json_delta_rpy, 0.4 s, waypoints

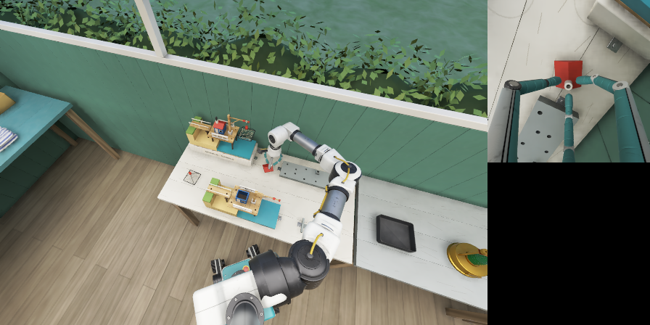R 579 -376 45, 0 0 -100, 80 -60 0, 32, tips 0 -22 199, 19 11 200, -19 12 200. Base. Camera 57 -31 1100, 48 -15 -86, -31 -95 0

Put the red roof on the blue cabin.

{"arm": {"position": {"x": 0.4, "y": -0.9, "z": -4.9}, "rotation": {"roll": 0.0, "pitch": -0.1, "yaw": 0.0}, "grip": 0.17, "thumb": {"thumb_x": 0.0, "thumb_y": 1.0, "thumb_z": 0.0}, "index": {"index_x": -1.5, "index_y": -0.5, "index_z": 0.0}, "middle": {"middle_x": 1.5, "middle_y": -1.0, "middle_z": 0.0}}}
